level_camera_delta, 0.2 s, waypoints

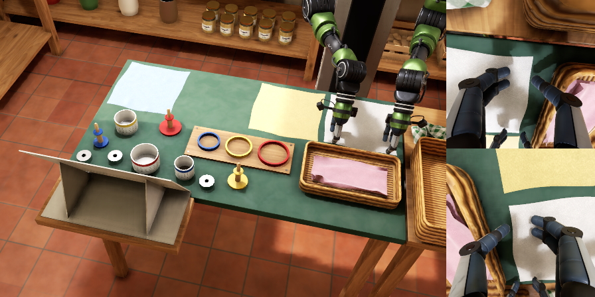R 406 1157 1047, 0 100 0, 23 0 97, 35, tips 0 -27 146, 12 25 146, -12 25 146. L 582 1157 1004, 0 100 0, -22 0 -97, 35, tips 0 27 146, 12 -25 146, -12 -25 146. Base. Camera 1187, 1 76 65, 100 -1 0

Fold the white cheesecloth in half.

R500515501499500500501t500500500i500501500m500500500 L500516500500500500499t500500500i500500500m500500500 B500500500
